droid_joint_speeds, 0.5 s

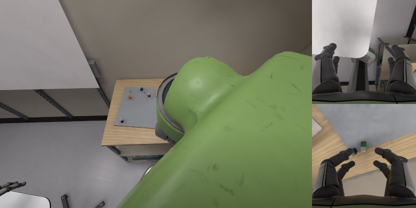R joints 83 30 21 53 144 112 53, 152 -789 108, 3 -21 -98, 99 13 0, 50, tips 18 -33 147, 18 34 147, -18 32 146, -18 -33 146. L joints 16 -3 71 48 110 159 -145, 515 321 202, 0 0 -100, 52 -85 0, 126, tips 18 74 147, 18 -74 147, -18 -74 147, -18 74 147. Torso joints 816. Base. Head -56 55. Camera 73 -63 792, 32 -47 -82, -83 -56 0

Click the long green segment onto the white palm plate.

[0.01, 0.16, -0.15, -0.15, 0.12, -0.25, 0.11, 0.60, 0.000, 0.000, 0.000, 0.000, 0.000, 0.000, 0.000, 0.000, 0.000, 0.000, 0.000, 0.000, 0.00, 0.00, 0.00, 0.00, 0.00, 0.00, 0.00, 0.00, 0.000, 0.000, 0.000, 0.000, 0.000, 0.000, 0.000, 0.000, 0.000, 0.000, 0.000, 0.000, 0.000, 0.000, 0.000, 0.000, 0.00, 0.00]
